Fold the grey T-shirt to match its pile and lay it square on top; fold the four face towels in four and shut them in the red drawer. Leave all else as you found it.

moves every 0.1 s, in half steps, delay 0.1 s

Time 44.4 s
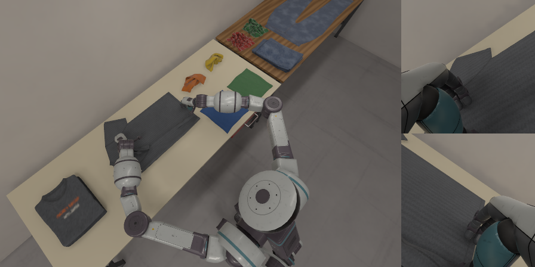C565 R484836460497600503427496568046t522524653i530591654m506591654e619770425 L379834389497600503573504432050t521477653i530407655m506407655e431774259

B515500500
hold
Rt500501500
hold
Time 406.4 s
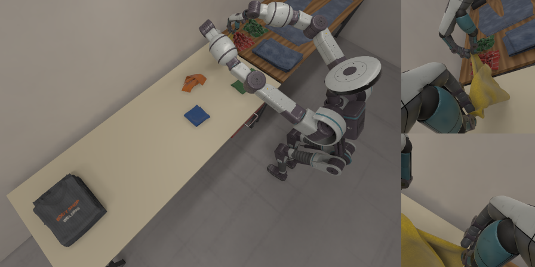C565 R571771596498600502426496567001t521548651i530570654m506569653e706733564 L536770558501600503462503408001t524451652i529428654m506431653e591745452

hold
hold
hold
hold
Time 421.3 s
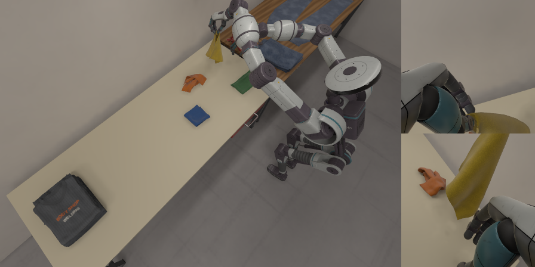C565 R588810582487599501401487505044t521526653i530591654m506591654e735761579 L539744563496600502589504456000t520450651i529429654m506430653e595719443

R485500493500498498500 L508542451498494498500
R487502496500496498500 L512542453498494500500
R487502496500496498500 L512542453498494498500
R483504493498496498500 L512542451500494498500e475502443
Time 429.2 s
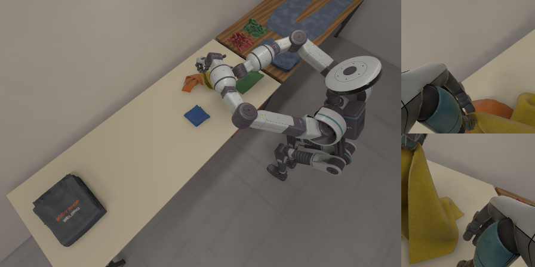C565 R564823522499600503471497596038t521528653i530587655m506588654e675747545 L515797523498600502567503426000t521450651i529429654m506430653e570743393

hold
hold
L498500500
hold
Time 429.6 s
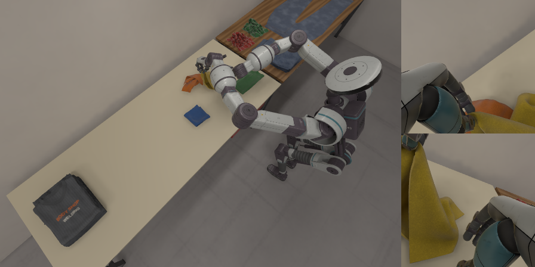C565 R564823522499600503470497595038t521528653i530587655m506588654e675747545 L515797523498600503567503426000t521450651i529429654m506430653e570743393

hold
hold
R479512490500508500500t500501500m500499500 L495514503
R460522483500514500500i500499500 L491528507
R449532477500518500500t500503500i500498500 L488538508
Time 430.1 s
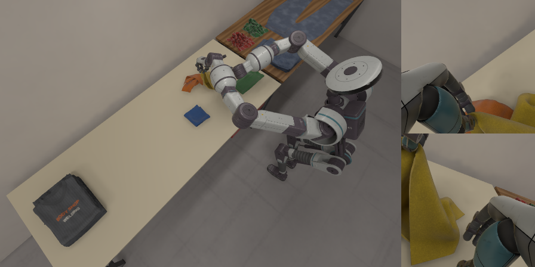C565 R562824521499600503473497596038t521529653i530587655m506587654e673748544 L515798523498600503567503426000t521450651i529429654m506430653e570744393

R448530481502518500500t500501500i500499500m500499500 L487538508
R451530480502518500500t500502500i500498500 L490536511
R456526483502516502500t500500501i499500500e454552448 L492530511
R474518487500510502500t500499500e471542469 L495520505
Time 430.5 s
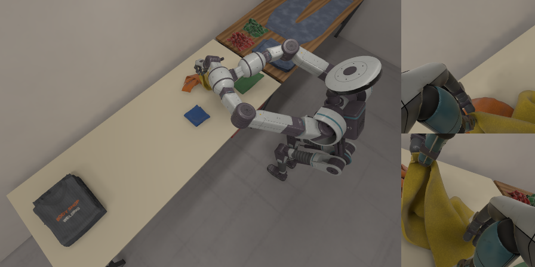C565 R551830517500600503486497599034t521531653i530585655m506586654e662755532 L513806525498600502567503426000t521450651i529429654m506430653e569748395

R488508496500504500500t500499500i500501500e492520488
hold
hold
hold
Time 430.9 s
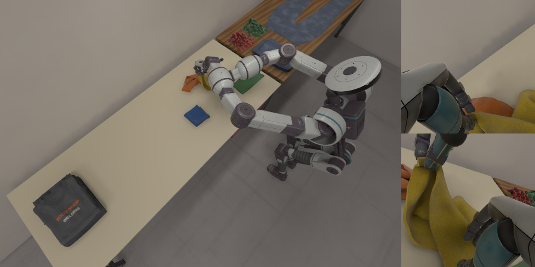C565 R549831516500600503489497599035t521530653i530586655m506586654e659760528 L512807526498600503567503426000t521450651i529429654m506430653e569749396

hold
hold
R500502502
hold
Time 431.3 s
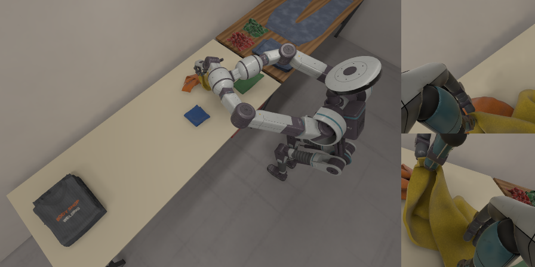C565 R549832516500600503489497599035t521530653i530586655m506586654e659760528 L512808526498600503567503426000t521450651i529429654m506430653e569749396

L500500500
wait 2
R498510502502510500500e493522491
R497518504504522501500e485544479
R497526504504528501500e482558473
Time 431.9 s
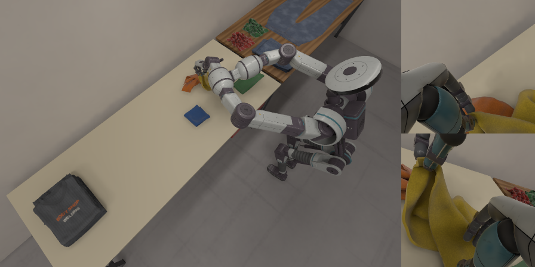C565 R549832517500600504491496600035t521530653i530586655m506586654e659761527 L512808526498600503567503426000t521450651i529429654m506430653e569749396

R497524508504526499500e481552468
R499522506502516498500e488536478
R502520502
R502518500
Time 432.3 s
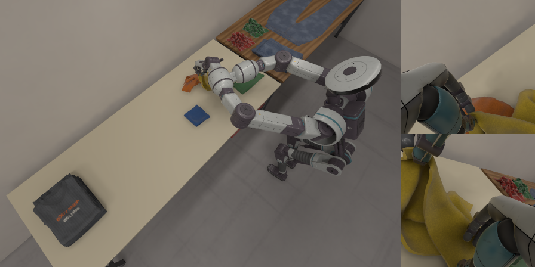C565 R548837518501600506508494600035t521530653i530586655m506586654e655771522 L512808526498600503567503426000t521450651i529429654m506430653e569749396

R500518500
R500512500
R500510500
hold
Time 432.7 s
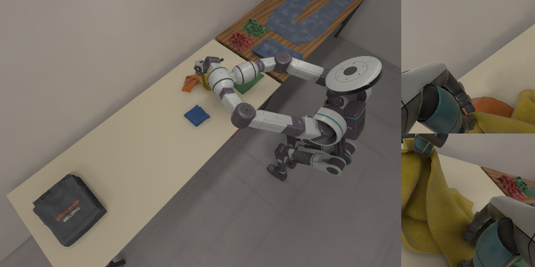C565 R548839518501600506508494600035t521530653i530586655m506586654e655773522 L512807526498600503567503426000t521450651i529429654m506430653e569749396

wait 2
R500508502t500501500i500499500
R499508504t500505499i500496499m500499500
R501508506t501510498i500494498m500497499
R501508508t501512498i500493499m500496499
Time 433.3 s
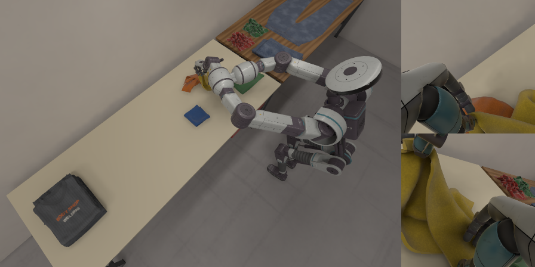C565 R548839518501600505508495600031t521532653i530583654m506585654e655773522 L512807525498600503567503426000t521450651i529429654m506430653e569749396

R501506508i500495499
R499506506i500496500m500498500
R499504506t500503500i500497500m500498500
R501504506t500503500i500497500m500498500
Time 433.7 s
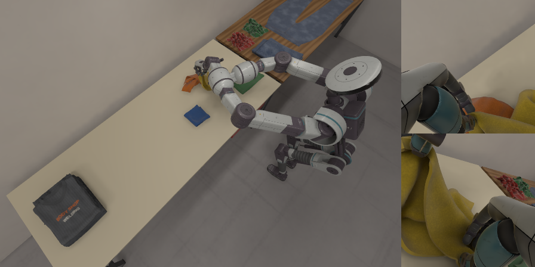C565 R548840519501600506508494600016t522542651i530577653m506581653e655773522 L512808526498600503567503426000t521450651i529429654m506430653e569749396

R501504508t500504500i500497500m500497500
R501504508t500504499i500497499m500497500
R501504508i500497499m500497500
R501504506t501503499i500497499m500497500
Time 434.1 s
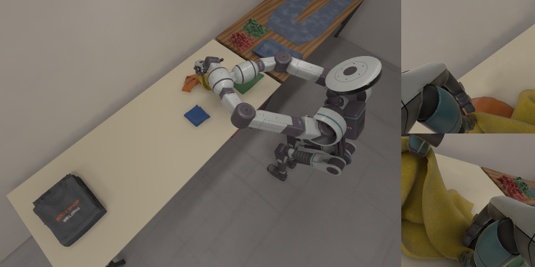C565 R549840520501600506508494600009t522546651i530574653m506578653e656773523 L512808526498600503567503426000t521450651i529429654m506430653e569749396

Ri500498500
hold
R500504502t500502500i500498500
Rt500503500m500499500
hold
Rt500503500i500498500m500498500
hold
Rt500503499i500497499
Rt500504499i500496499m500498500
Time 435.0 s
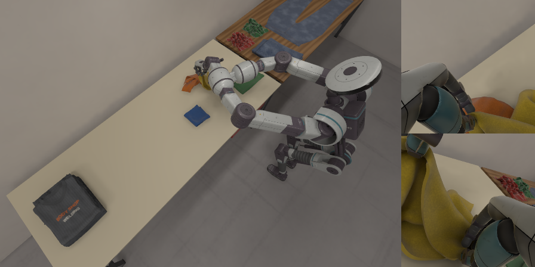C565 R549840521501600506508494600002t522549651i530571653m506573653e656774523 L512808526498600503567503426000t521450651i529429654m506430653e569749396

R500502502
R500496502
R500488500m500499500
R500480500t500504499m500499500
R500476500i500496499m500499500
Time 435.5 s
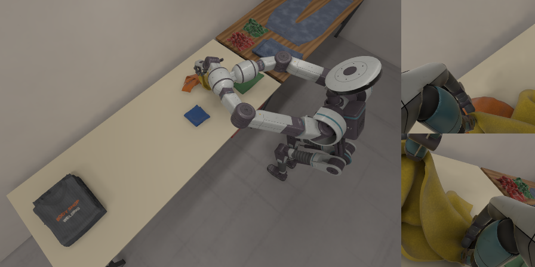C565 R549838521501600506508494600001t522550651i530570653m506572653e656773523 L512808526498600503567503426000t521450651i529429654m506430653e569749396

R502478500t500504499
R500480500m500499500
R500480500t500505499i499496499
R500480500m500499500e498482500
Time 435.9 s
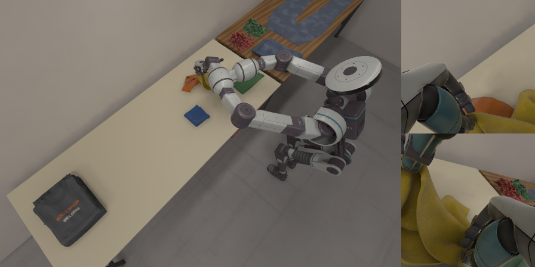C565 R549834521501600506508494600000t522550651i530570653m506571653e656771524 L512808526498600503567503426000t521450651i529429654m506430653e569749396

R500486500i500495499m500499500
Rt501506498
Ri500494498m500498499
hold
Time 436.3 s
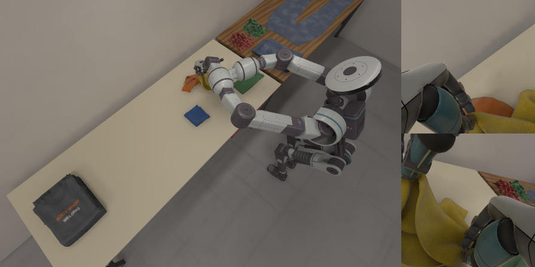C565 R549831521501600506508494600000t522550652i530569654m506570653e656768524 L512808526498600503567503426000t521450651i529429654m506430653e569749396

Rm500498500
hold
R502500498
hold
Ri500494498
hold
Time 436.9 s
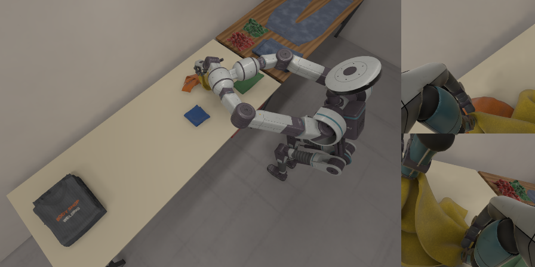C565 R549831521501600506508494600000t522550652i530569654m506569653e656768524 L512808526498600503567503426000t521450651i529429654m506430653e569749396

hold
R508478512500494500500 L504484503
R514456525500486500500 L507468505
R518442536498480502500 L513456508
R520446536498480502500 L515460509
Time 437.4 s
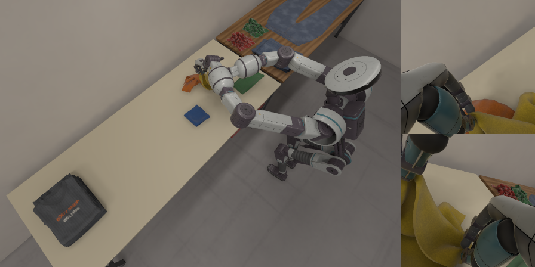C565 R550826524500600506502494600000t522550652i530569654m506569653e659766528 L513804526498600503567503426000t521450651i529429654m506430653e569748396

R518448536498480500500t500507498e538462549 L512462510e503478507
R516450535498480500500 L509464510e507474509
R516448537496480499500 L511464510e505482509
R520452540496480499500 L514468511e505484507
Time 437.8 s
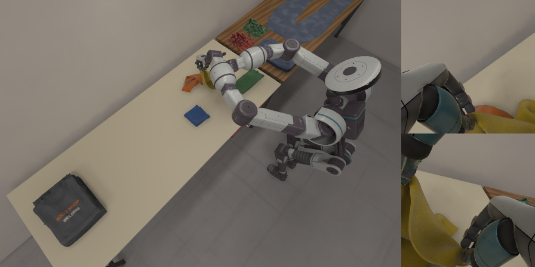C565 R554815531499600505487495599000t522550652i530569654m506569653e666759538 L515796528498600503567503426000t521450651i529429654m506430653e570744398

R517450541498480500500 L514468514e504486511
R519454542500480500500 L514472513e504486511
R517456543500480502500 L514476513
R517456543498480502500 L514474514500498500500
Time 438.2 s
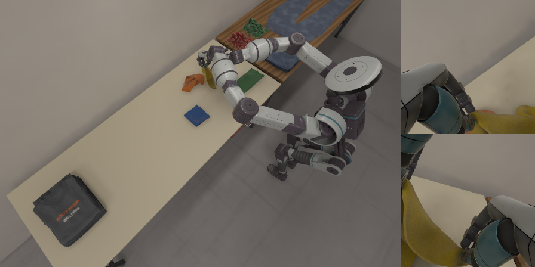C565 R558806540499600504473496596000t522550652i530569654m506569653e675753546 L518790531498600503567503426000t521450651i529429654m506430653e571741400

R517458545498480500500 L515476517
R516458547500480500500 L515476517
R518460548500480500500 L515476517500498500500
R516460547500480502500m500499499 L515476517
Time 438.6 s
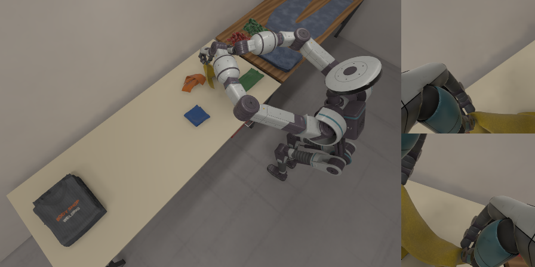C565 R561797549499600504460496591000t522551652i530568653m506569653e683750553 L521785534498600502568503427000t521450651i529429654m506430653e572739402

R516462549500480502500e544484530 L517478519
R518462552500480500500e542482527 L517480519500498500500e507484519
R518464552500480500500e540486525 L517482521e509482518
R516462551498480502500 L517478521
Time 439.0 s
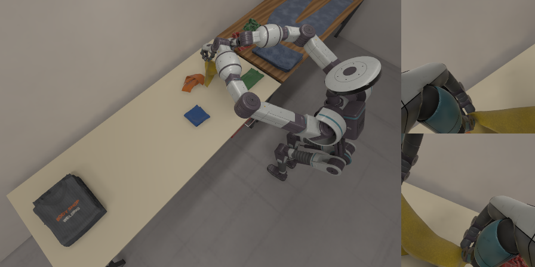C565 R565789559499600504447496585000t522552651i530567653m506569653e692747559 L525780538498600503569503428000t521450651i529429654m506430653e573737406

R518468552498480502500 L519482519500498500500
R517466554500478500500 L518480523
R517468554500476500500 L520482524500498502500
R517468554500474502500e539498521 L520484524500496502500
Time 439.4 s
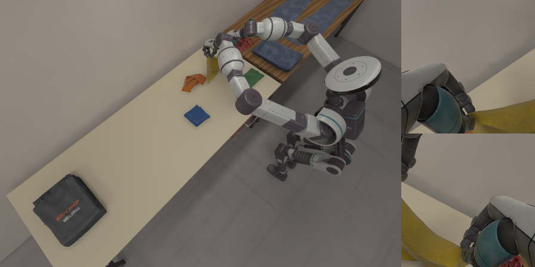C565 R568782570498600503435497576000t522552651i530567653m506569653e700746564 L528776542498600503570503429000t521450651i529429654m506430653e575734409

R517472554500474502500e537494518 L522482524500496500500
R517472556500474502500e532500517 L522484524
R515472555500474500500 L524484526500498500500
R517474558500474500500 L524486528500496500500
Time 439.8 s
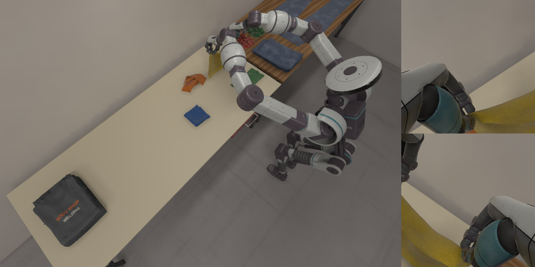C565 R571776581497600502422497562000t522552651i530567653m506569653e706745567 L533773547498600503571504430000t521450651i529429654m506430653e577731414

R517480558500474502500 L524492528498496500500
R515480555500476502500 L520486528500496500500
R510486536500484502500 L515490519
R504492513
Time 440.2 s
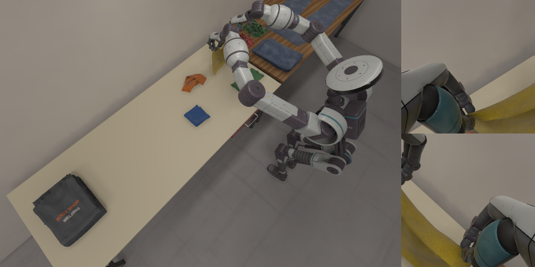C565 R575772592497600502412497547000t522552651i530567653m506568653e710747569 L538770553498600502573503432000t521450651i529429654m506430653e579729420

hold
hold
hold
hold
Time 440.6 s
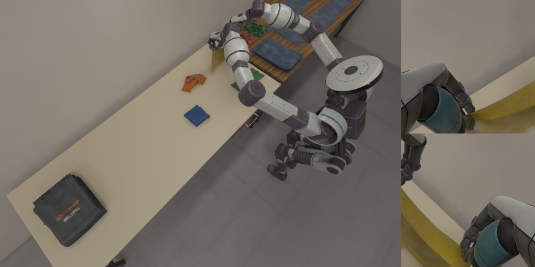C565 R574771592496600502411496546000t522552651i530567653m506568653e710747570 L538770553498600503573504432000t521450651i529429654m506430653e579728420

R502500502 L504500503
hold
hold
R500500500 L500500500
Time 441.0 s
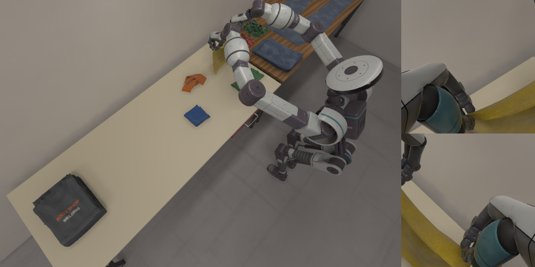C565 R575771593496600502412496546000t522552651i530567653m506568653e711747570 L538770553498600502573504432000t521450651i529429654m506430653e579728420

hold
hold
hold
hold
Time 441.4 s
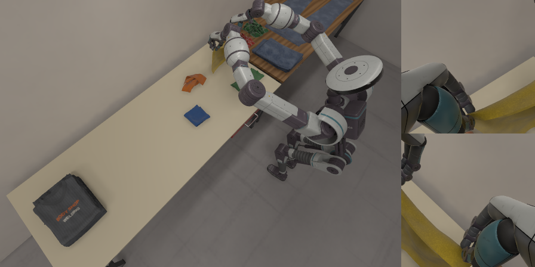C565 R575771593496600502412496547000t522552651i530567653m506568653e711747570 L538770553498600503573504432000t521450651i529429654m506430653e579728420

hold
hold
hold
hold
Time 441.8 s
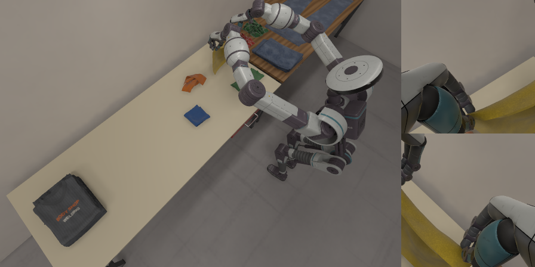C565 R575771593496600502412496547000t522552651i530567653m506568653e711747570 L538770553498600503573504432000t521450651i529429654m506430653e579728420

hold
hold
hold
hold
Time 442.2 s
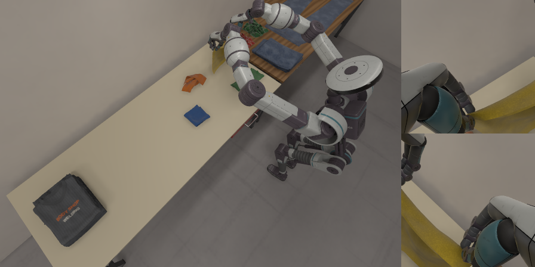C565 R575771593496600502412496547000t522552651i530567653m506568653e711747570 L538770553498600503573504432000t521450651i529429654m506430653e579728420

hold
hold
hold
hold
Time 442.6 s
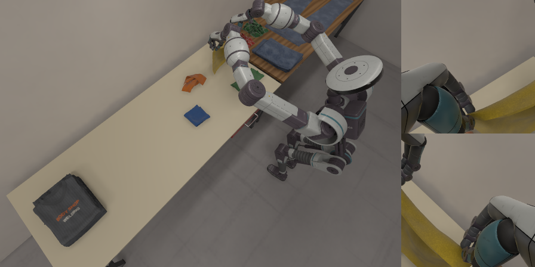C565 R575771593496600502412496547000t522552651i530567653m506568653e711747570 L538770553498600503573504432000t521450651i529429654m506430653e579728420

hold
hold
hold
hold
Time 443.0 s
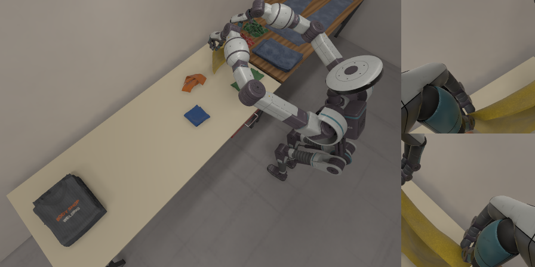C565 R575771593496600502412496547000t522552651i530567653m506568653e711747570 L538770553498600503573504432000t521450651i529429654m506430653e579728420

hold
hold
hold
hold
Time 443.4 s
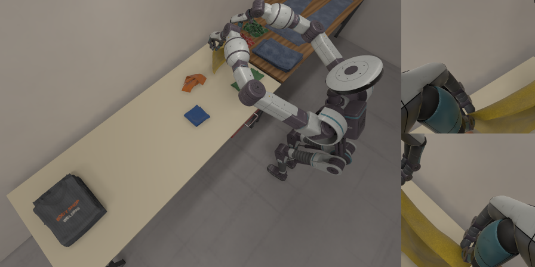C565 R575771593496600502412496547000t522552651i530567653m506568653e711747570 L538770553498600503573504432000t521450651i529429654m506430653e579728420

hold
hold
hold
hold
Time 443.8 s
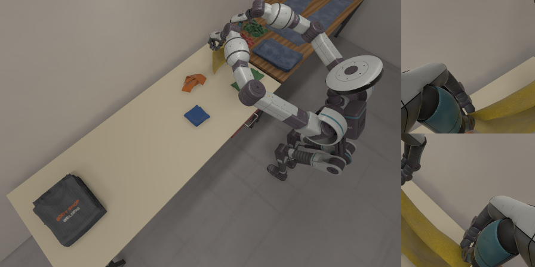C565 R575771593496600502412496547000t522552651i530567653m506568653e711747570 L538770553498600503573504432000t521450651i529429654m506430653e579728420

hold
hold
hold
hold
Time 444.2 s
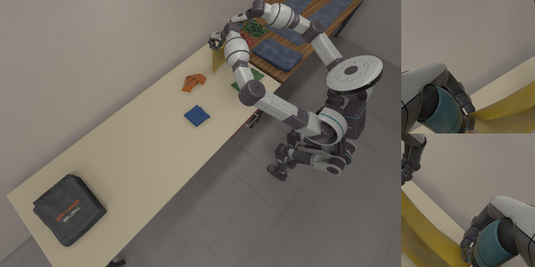C565 R575771593496600502412496547000t522552651i530567653m506568653e711747570 L538770553498600503573504432000t521450651i529429654m506430653e579728420

hold
R505502497 L504500499
R527506484500502500500 L525500484
R550510470 L550500468
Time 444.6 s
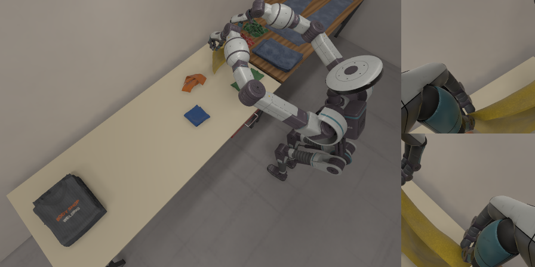C565 R575772592496600502412496547000t522552651i530567653m506568653e711747570 L539770553498600503573503432000t521450651i529429654m506430653e579728420

R565510460500504500500 L566498456e490482448
R570510457500504498500 L568496457e494480450
R568512457498504498500 L566498456e496482453
R564516458 L564502458
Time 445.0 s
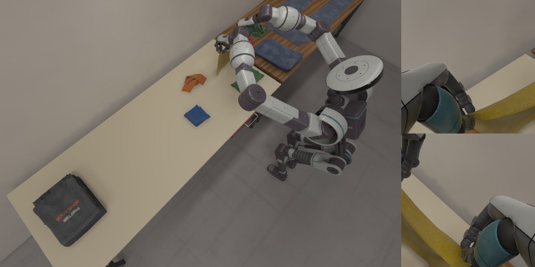C565 R588774584496600503413495549000t522552651i530567653m506568653e723749575 L552770545497600503573505432000t521450651i529429654m506430653e578725411

R563516460498504498500e558504516 L563502460
R561516464e557500514 L559504463e498490465
R536524482 L534516479
R504532503 L504526501
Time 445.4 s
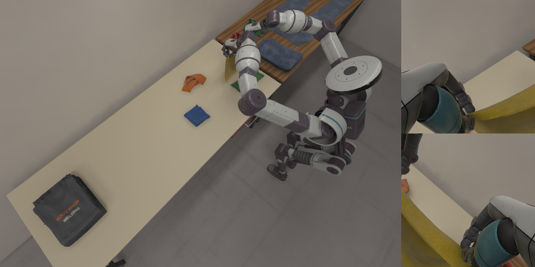C565 R601777577496600503414496551000t522552651i530567653m506568653e736751578 L564771537497600503573505432000t521450651i529429654m506430653e577724402

R481550515 L483546515
R474550522 L474546524
R476542522 L474542522
R478536521 L478534521e499514520
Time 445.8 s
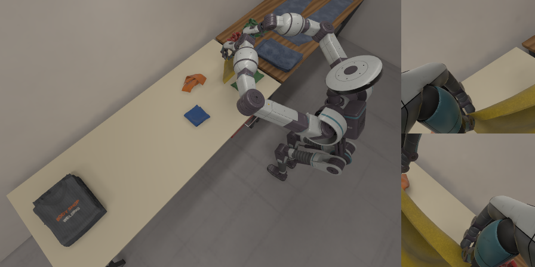C565 R597786580497600502414497551000t522552651i530567653m506568653e735754579 L561779540498600502573503432000t521450651i529429654m506430653e576727404

R478534521 L478532521
R476534524e480510497 L476534522
R473536526e480512497 L474538524
R471536526e478514496 L471534526
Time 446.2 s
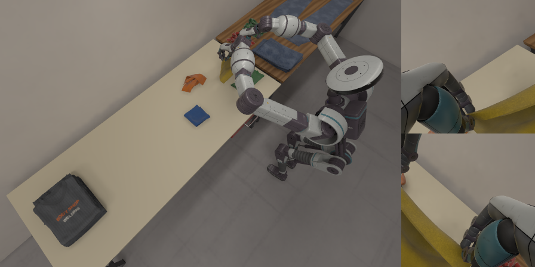C565 R593793584498600502414497551000t522552651i530567653m506568653e731758578 L556786544498600502573503432000t521450651i529429654m506430653e575730408

R474534524e483514495 L474536524
R474532524 L474532524
R474532524 L476532524
R474540522 L476540522
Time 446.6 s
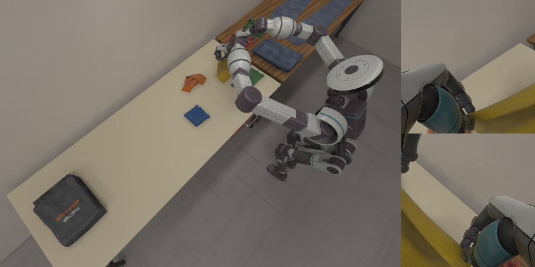C565 R587799589498600502414497551000t522552651i530567653m506568653e727760577 L551793549498600502573503432000t521450651i529429654m506430653e575734413

R473536526 L474538524
R474536524 L474536524
R476536522 L476534524
R476534524 L476534522
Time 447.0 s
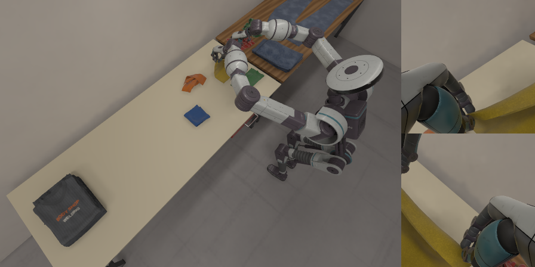C565 R582807594498600501414497551000t522552651i530567653m506568653e721764576 L545801554498600502573503432000t521450651i529429654m506430653e576739419

R476534524 L474534524e506518527
R474536524e473512491 L474536524e506514527
R476536524e473508491 L474536524e505520529
R476530520 L478532521
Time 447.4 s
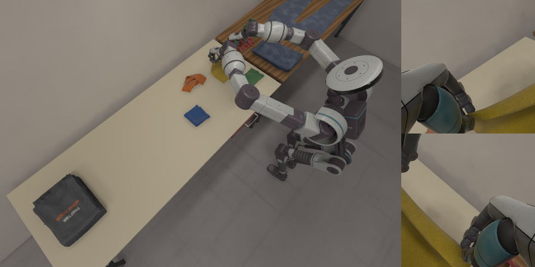C565 R577815599498600501414497551000t522552651i530567653m506568653e716768574 L540808559498600502573503432000t521450651i529429654m506430653e577744425

R493528505 L493526503
R510522489 L514522488
R521516481 L524518478
R524514480 L526514476
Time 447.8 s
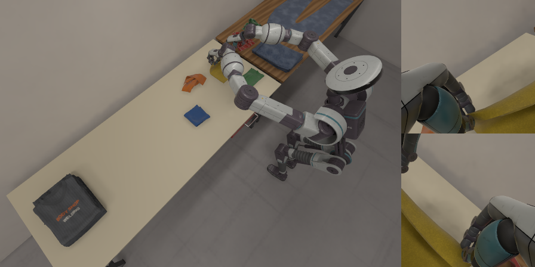C565 R576820599497600502414497551000t522552651i530567653m506568653e714770573 L540814559498600502573503432000t521450651i529429654m506430653e577747426

R521520483500502500500 L522518477
R519524483 L521524481
R517524485 L521526481e494496485
R517520485 L522524479e495498483
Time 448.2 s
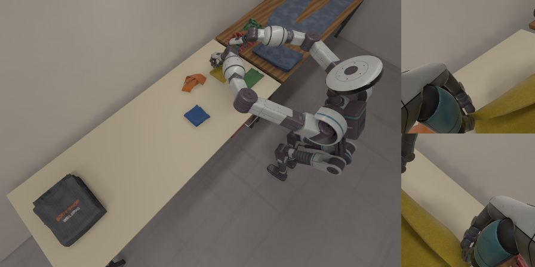C565 R580824596497600502414496551000t522552651i530567653m506568653e719772575 L545818555497600503573504432000t521450651i529429654m506430653e575748421

R515518484 L522520479
R516518487 L522526479
R514518488 L519526481
R512516490 L519524483
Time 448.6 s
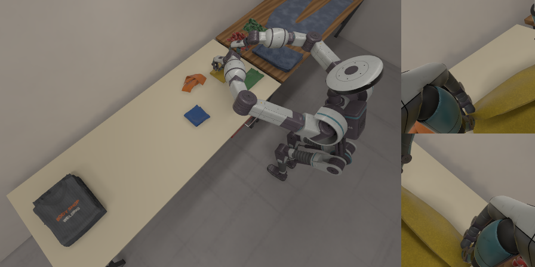C565 R584828593497600502414496551000t522552651i530567653m506568653e723774576 L549822551497600503573504432000t521450651i529429654m506430653e573748418

R505510493 L512514490
hold
R500500500
L500500500
